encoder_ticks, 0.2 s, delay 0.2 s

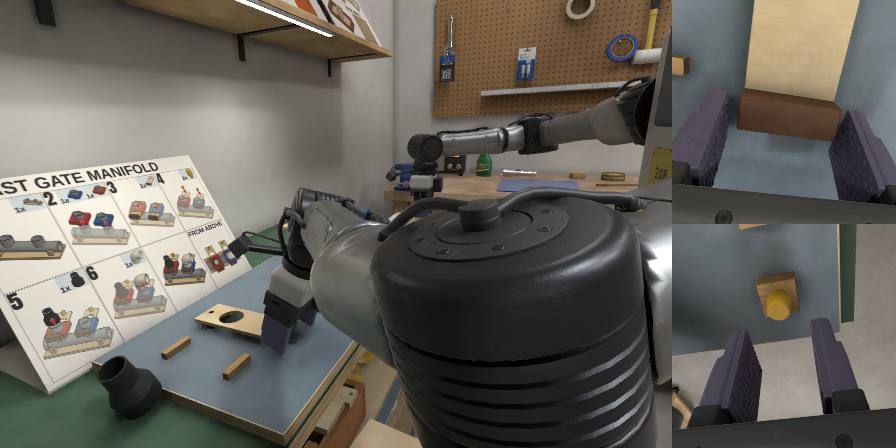R joints 62 71 -68 106 81 -88 41, 464 -425 954, 0 0 -100, -12 -99 0, 36. L joints 74 38 -86 98 60 -75 55, 591 169 922, 34 -4 -94, -13 -99 -1, 69. Torso joints 342. Base. Camera 362 601 1205, 32 -91 -27, -95 -32 -4
2756,2859,1276,3258,2966,1044,2509,36,2886,2479,1074,3159,2729,1199,2676,69,342,0,0,2048

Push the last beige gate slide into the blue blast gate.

2756,2859,1276,3258,2966,1044,2509,36,2883,2477,1074,3154,2728,1202,2674,43,342,0,0,2048
